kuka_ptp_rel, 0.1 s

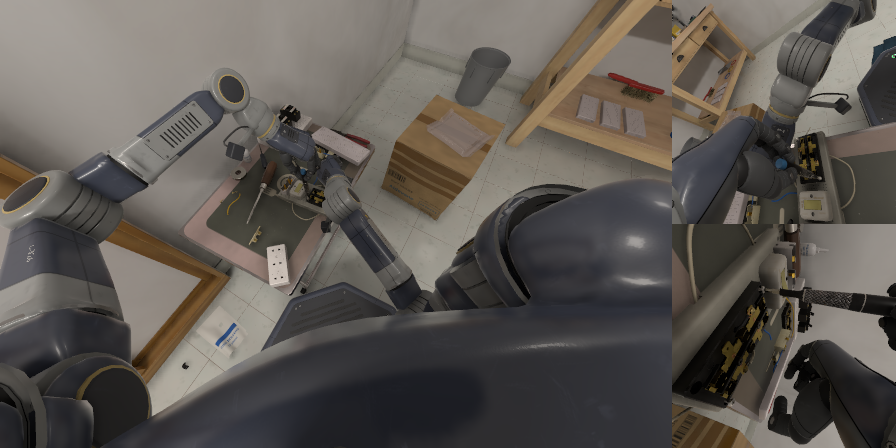R joints 75 -2 -96 104 -38 -52 -26, 513 -174 524, 47 -66 -59, 82 58 0, 13, tips 18 27 106, 18 67 108, 7 44 74, -10 40 66, -21 39 59. L joints 14 78 -81 69 108 -74 -63, 471 -52 616, 2 -1 -100, 38 93 -1, 5, tips 17 -37 124, 23 -56 125, 6 -57 125, -10 -43 56, -22 -42 51. Torso joints 243. Camera 91 -19 1082, 42 -14 -90, -31 -95 0

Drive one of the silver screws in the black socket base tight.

R: GRIP(13.3)
L: PTP_REL {A1 -0.30, A2 -0.18, A3 0.31, A4 -0.72, A5 0.36, A6 -0.64, A7 -1.22}
L: GRIP(0.0)
